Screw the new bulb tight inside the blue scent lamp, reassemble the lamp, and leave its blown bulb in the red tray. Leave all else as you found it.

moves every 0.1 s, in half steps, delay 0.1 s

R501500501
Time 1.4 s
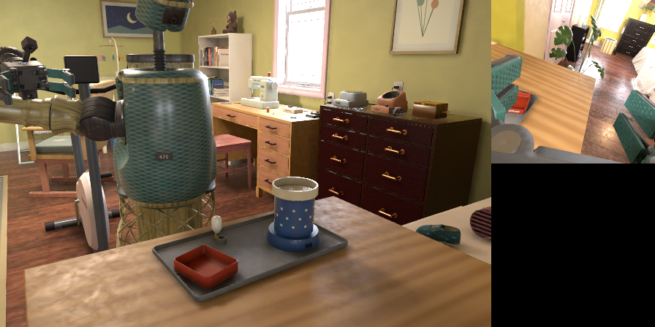C516 R395519449567519428427505432112e251534541

R512500505501500501500
R529498509503498506500
R557498516505496509500
R579498523508496512500
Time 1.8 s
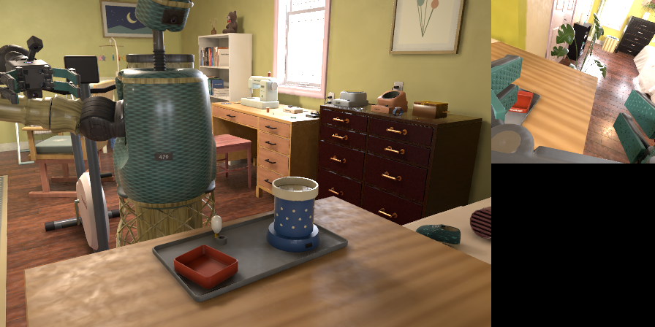C516 R399519451567522429427504432112e252531539

R593498529511496515500
R602498532509494516500
R604496533509492516500
R604496533512494516500
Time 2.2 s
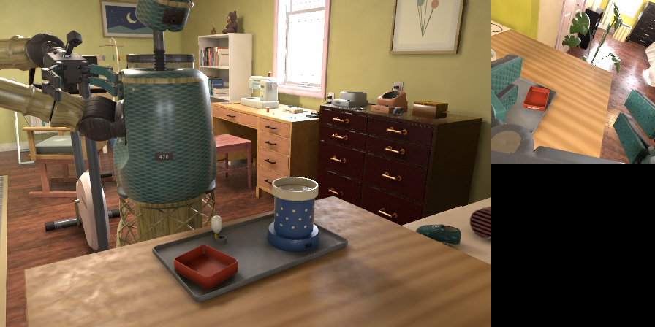C516 R420519457567534434430501429112e264511528

R604498533512494516500
R604498533509492516500e597408456
R603496534509494516500e603414459
R602498532512494516500
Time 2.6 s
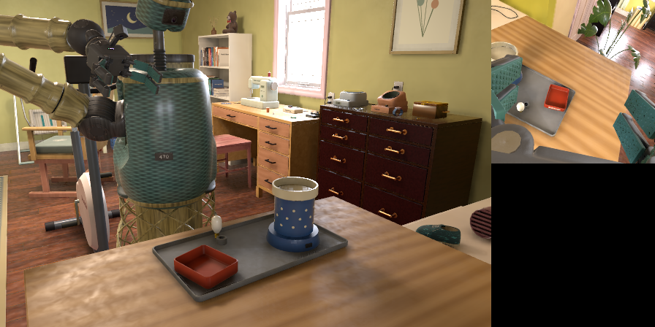C516 R443518464565547441433498426112e284488518

R604496533512492516500
R604498533511492515500
R604498533509494516500
R604496533509494516500
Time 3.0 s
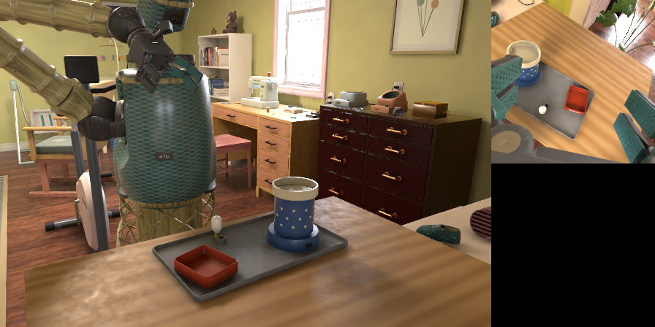C516 R466517471561560448437497422112e308471511

R600496531511494515500
R590496529509494513500
R570498521507494510500
R549498515505496506500
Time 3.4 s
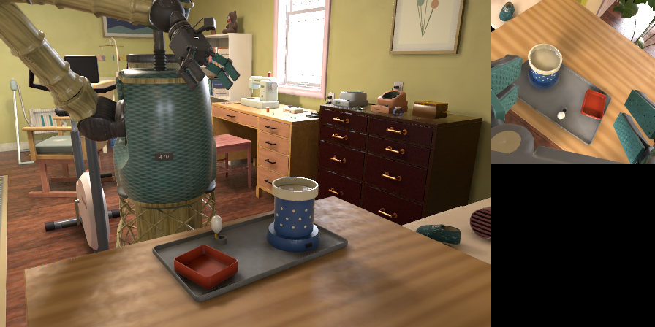C516 R487517477556570455441496419112e333460507

R526498509503498503500
hold
R501500501
hold
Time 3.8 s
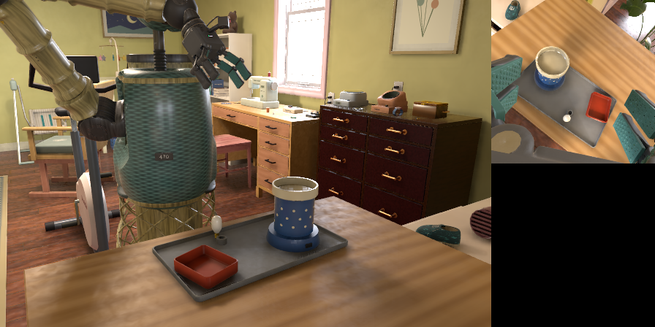C516 R492517479555572457442496419112e341458506

R500500500500500500460
R510508499501502501460
R523520498504504504460
R541538495510506508460
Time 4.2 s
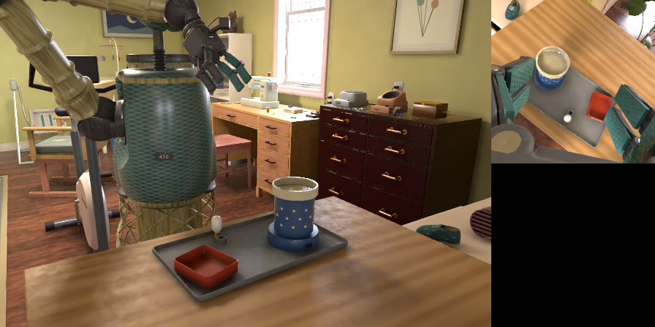C516 R493518479554573458441496419081e342458505

R557554492514508512460
R568566492515510514500
R574572493516512515500
R577574493518512517500
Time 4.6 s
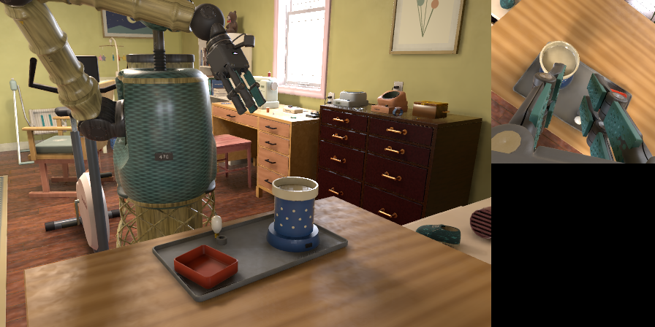C516 R506530477544581462436499423030e360459501

R577574490518512517500
R577572490515512516500
R576572491515512516500
R573570494515512514500
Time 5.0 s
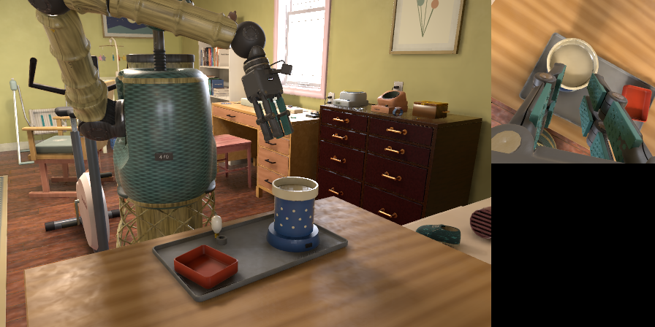C516 R523546475530591470430500429030e386465495

R567564494514512512500
R551550494511508509500
R537534496508506506500
R520518498504504504500
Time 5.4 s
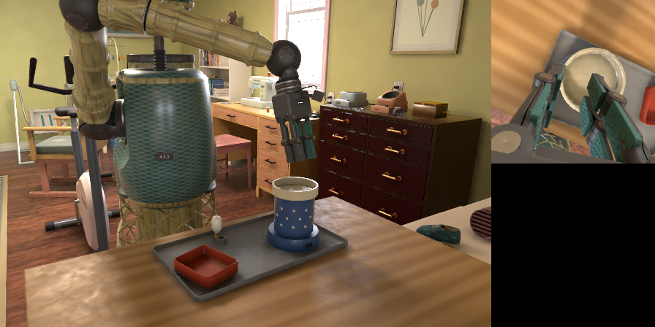C516 R536559473519596478425500434030e407475491

hold
hold
hold
R500502500
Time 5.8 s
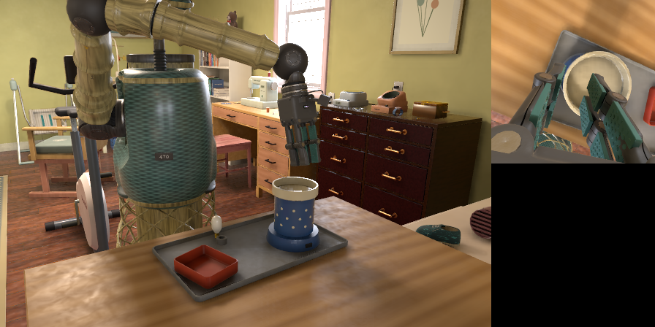C516 R537561473517596479424500435030e411477491

R507516499
R511532498
R513542496
R509540498
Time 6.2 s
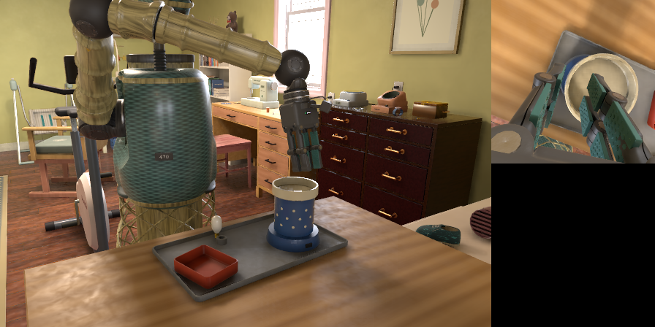C516 R539566473517596479424500435030e413478491

R504536499
R501530501
R501516501
R499504501
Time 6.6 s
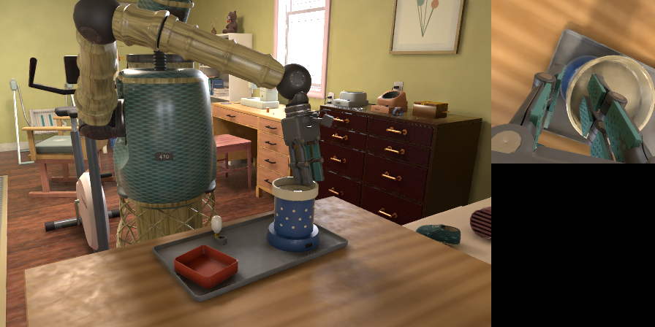C516 R540573473517596479424500435030e415482489

hold
R500500500500500500478
hold
hold
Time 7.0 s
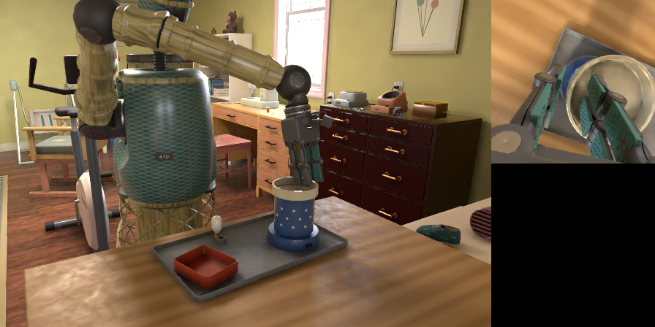C516 R540573473518596479424500435023e415482489

hold
hold
hold
R500498500500500500496
R500498500500500500504
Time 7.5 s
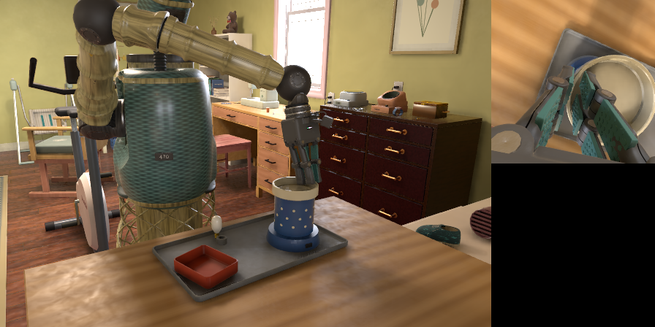C516 R540573473518596479424500435011e415482489

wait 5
R499498501
R499496501
hold
hold
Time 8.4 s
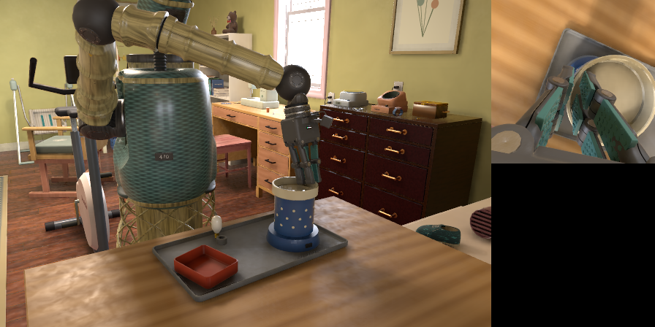C516 R540573473518596480424501435011e415482489

hold
R500482500
R500468494
R501470475
R504482451
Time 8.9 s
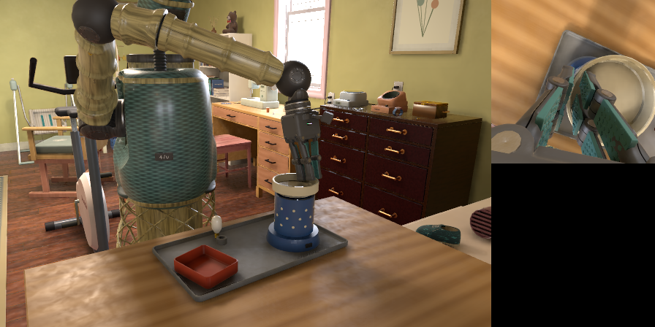C516 R540570472518596479424500435011e414481489

R505490425
R505494410
R504500402
R505510401
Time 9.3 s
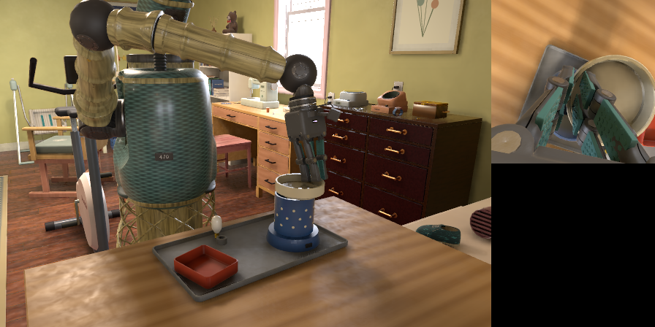C516 R541567457518596480424501435011e414487485

R508530407
R506550417
R505570431
R503580446
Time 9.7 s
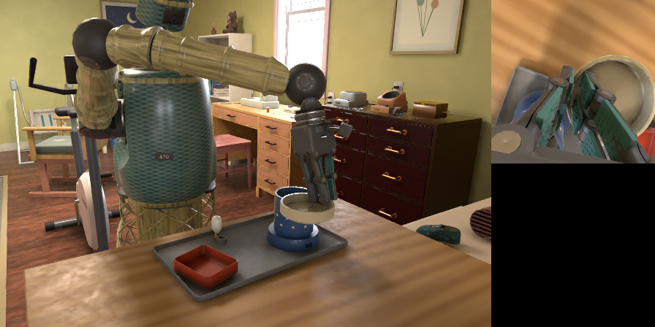C516 R542574437518596480424501435011e417498479

R502582460
R500574473
R501556486
R500536494e509514498
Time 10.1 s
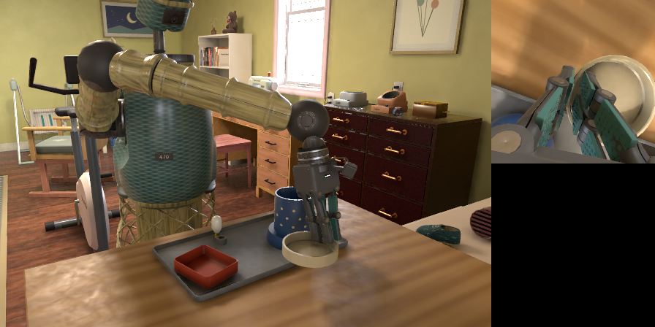C516 R542591427518596480424501435011e420510475

R500516497e507502502
hold
hold
hold
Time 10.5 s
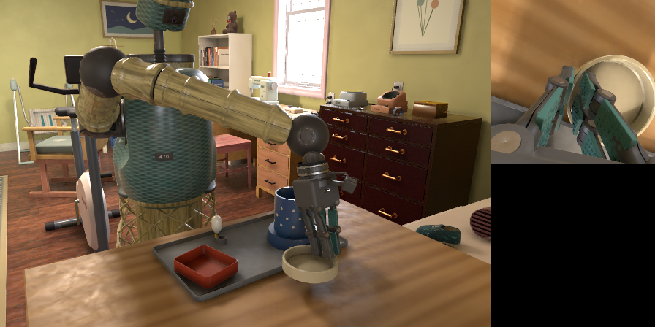C516 R543596426518596480424501435011e421512475

R500508503
R500518503
R501522501
R500518500
R499516501
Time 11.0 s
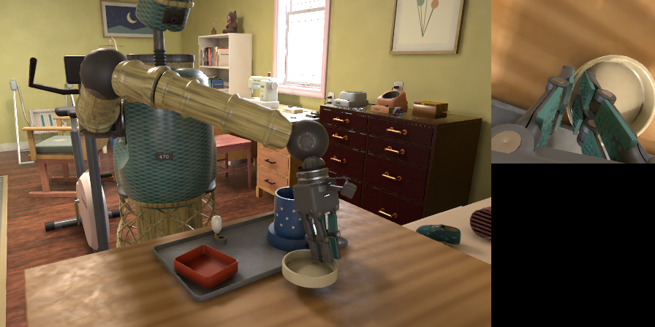C516 R543600426518596480424500435011e422513474

R499514501
hold
R501500501
hold
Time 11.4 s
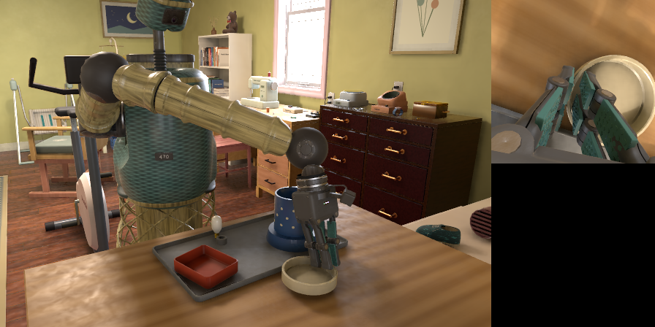C516 R543603426518596480424501435011e422515474

hold
R500500500
R500504500
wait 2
R499500501
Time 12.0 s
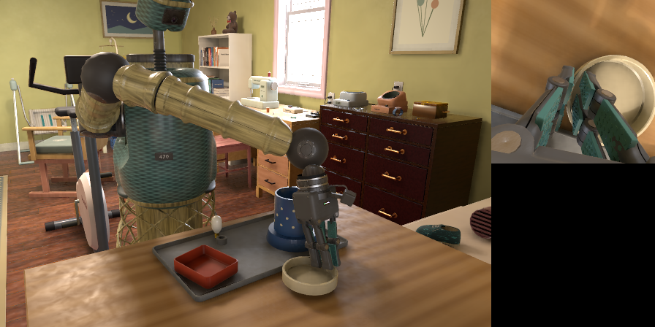C516 R543603426518596479424500435011e422515474

R499500501500498500517
R500498500
hold
R500498500
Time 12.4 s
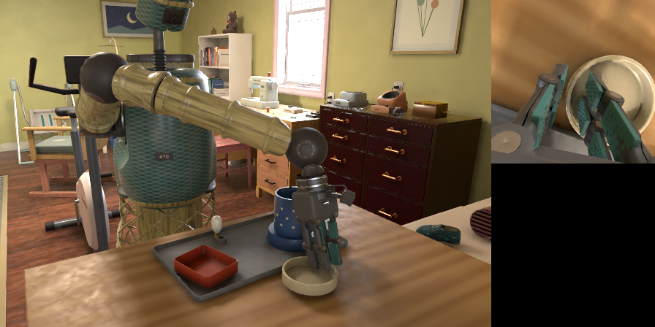C516 R543603426518596480424501435028e422515474

hold
R500498500
hold
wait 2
R500480500
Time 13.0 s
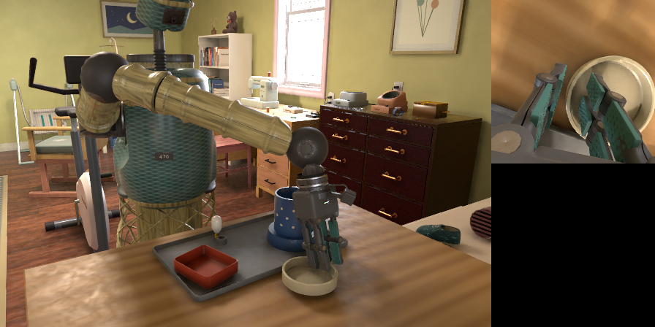C516 R543603426518596479424500435028e422515474

R499458501500500500540
R497432508499500499540
R495418518497500497540
R491406529496502498540
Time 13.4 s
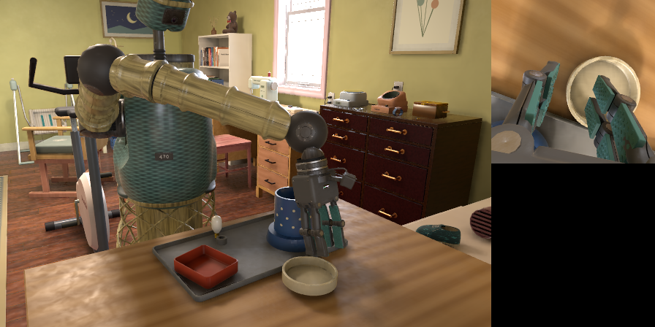C516 R542592428519596479424500435056e420511475

R485408543496502498540
R480420561496500496528
R474438579495498494500e456422529
R468464590496500496500
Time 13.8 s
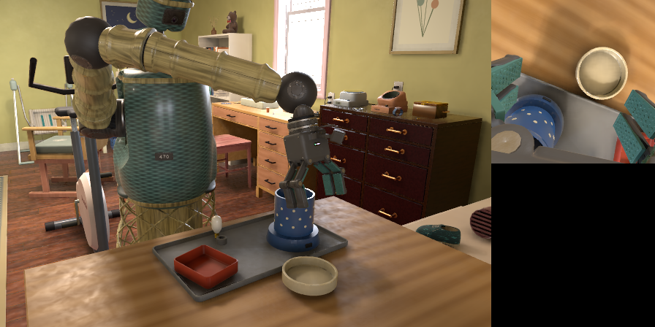C516 R539573439522594475424500435111e413496479

R468484599497500497500
R470498592499500499500
R473504584499500499500
R480506564499500499500
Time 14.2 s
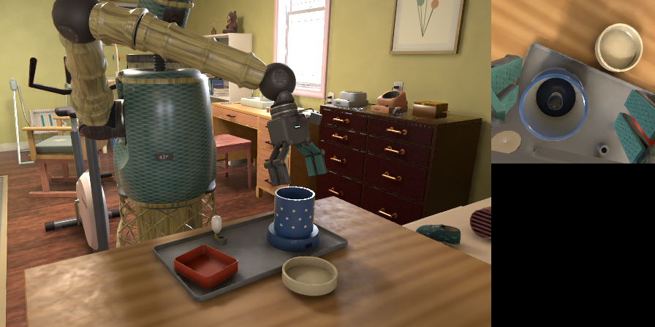C516 R532570459524593472424500435111e405481485

R487508539499500499500
R493506517
hold
hold
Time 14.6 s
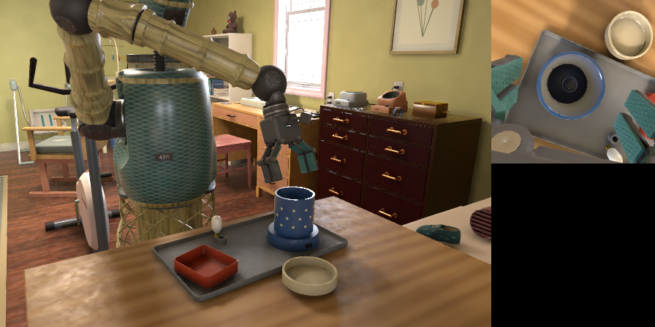C516 R530571466525592471424500435111e403476489

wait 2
R501502501
hold
R500502500
hold
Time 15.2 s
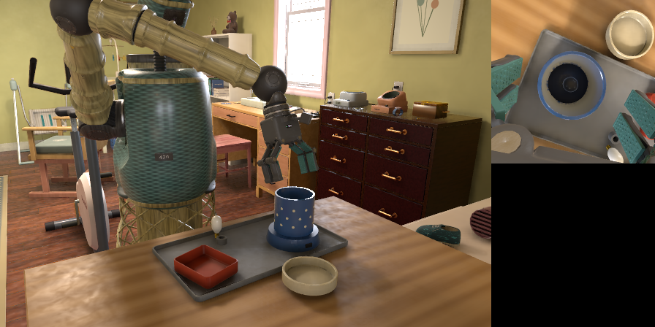C516 R530571467525592471424500435111e403477488

hold
hold
R503512497
R506526495
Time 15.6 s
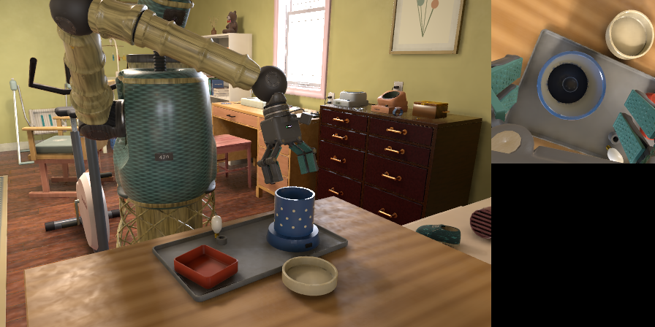C516 R530572466525592471424500435111e403477488

R506538492
R506542492
R505542493
R504542496
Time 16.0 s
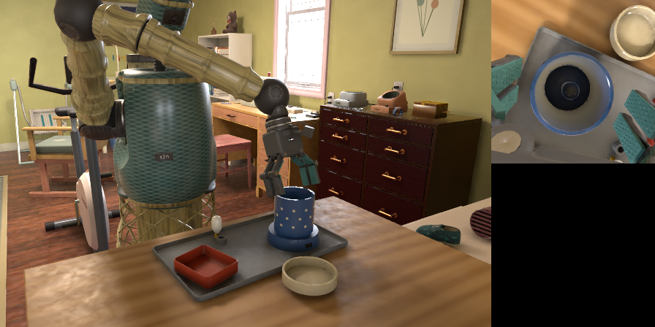C516 R531580465525592471424500435111e406480487

R503536497
R503524497
R501512499
hold
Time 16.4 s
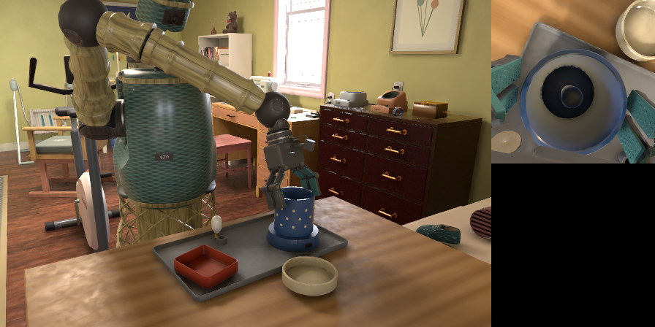C516 R532587464525592471424500435111e408483485

hold
R500498500500500500477
hold
hold
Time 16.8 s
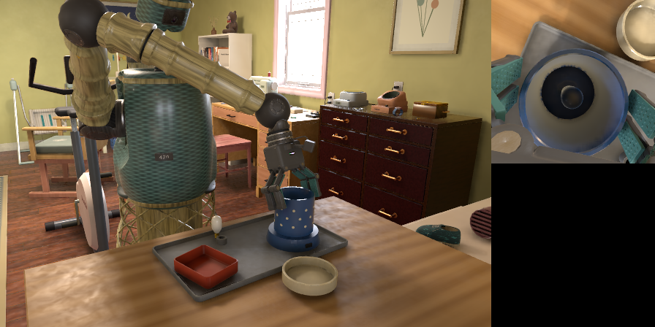C516 R532587464525592471424500435107e409484485

hold
hold
hold
R500482500500500500492
R500460500
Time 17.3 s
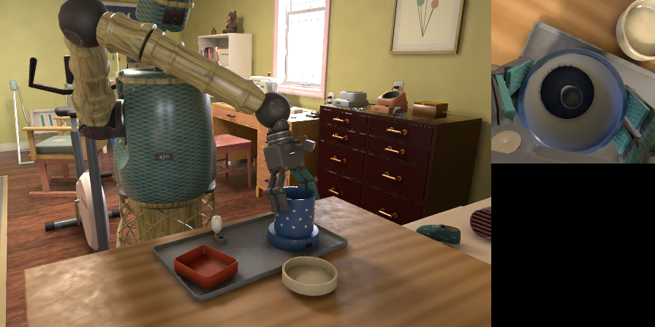C516 R532587464525592471424500435095e408484485

R501430501e485470516
R505412509e487464522
R523414525e504468526
R544432543e530478530
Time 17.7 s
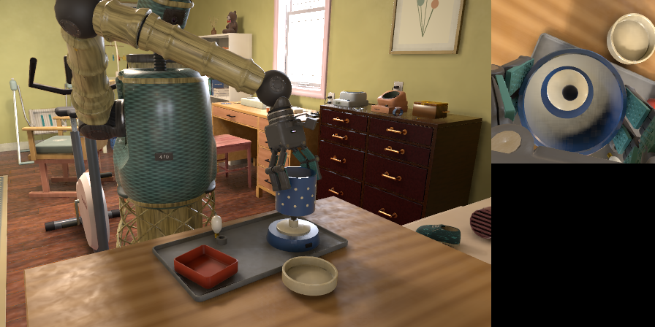C516 R533572465525592471424500435095e406478488

R563458561497500500500e553484535
R572480575e569492538
R575500578e574500538
R572516575e576508537
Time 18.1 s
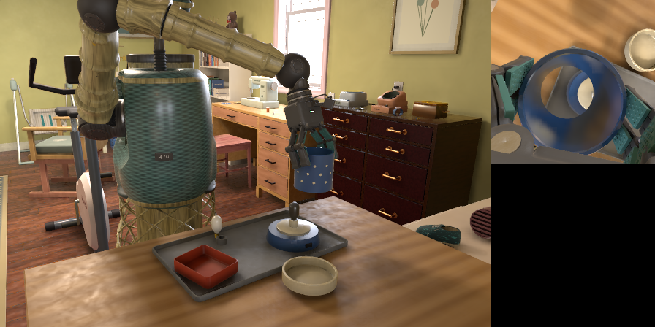C516 R547564479525592470424500435095e416475495

R563544564e574518528
R551568554e567526521
R534582534e552534504
R518580517e532552476
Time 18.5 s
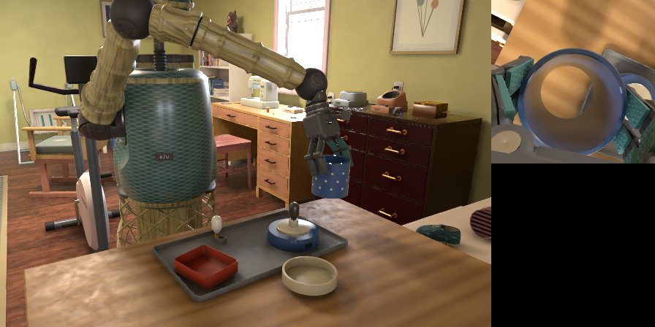C516 R560575492525592470424499435095e432478502

R504562504e516548470
R499544501e507528483
R497518503e504510496
R500504503e501502499
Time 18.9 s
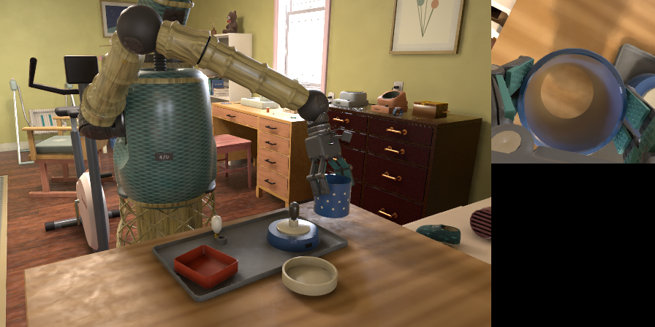C516 R561588493525592470424500435095e437487498

R500498500
hold
R499500501
R499508501
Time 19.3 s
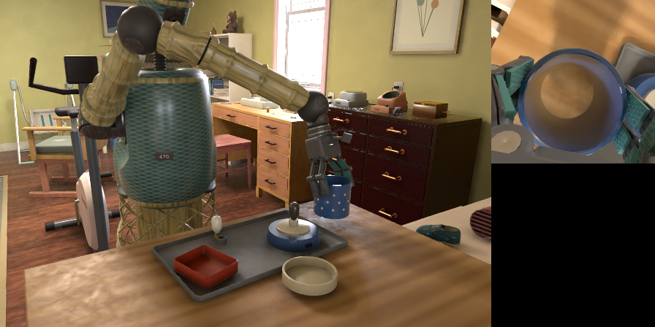C516 R561588493525592470424500435095e437488498

R499520501
R499524501
R497520500
R497516500
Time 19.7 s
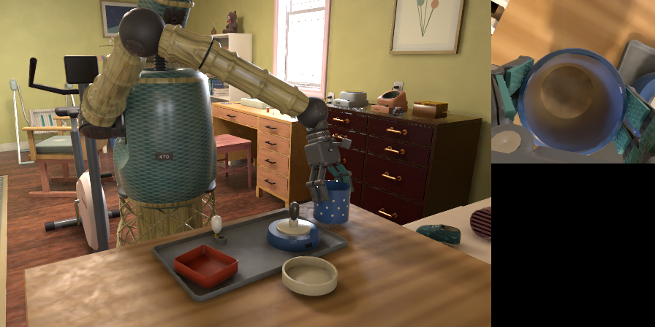C516 R561593493525592470424500435095e438489497

R499514501
R500508500
hold
hold
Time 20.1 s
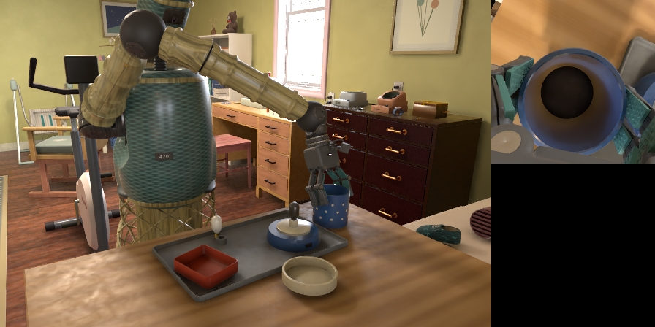C516 R561595493525592471424500435095e439490497

R500504500500500500517
hold
hold
hold
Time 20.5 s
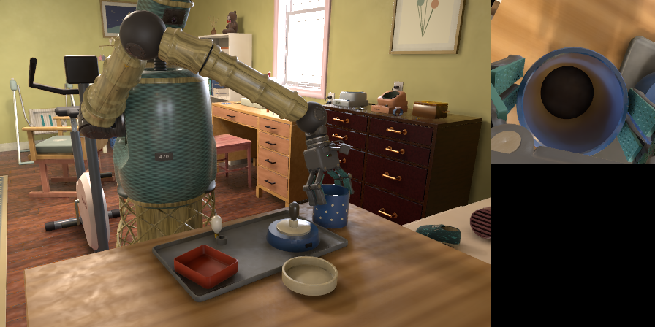C516 R561596493525592471424500435112e439491496

hold
R500498500
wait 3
R500482500
R500462500
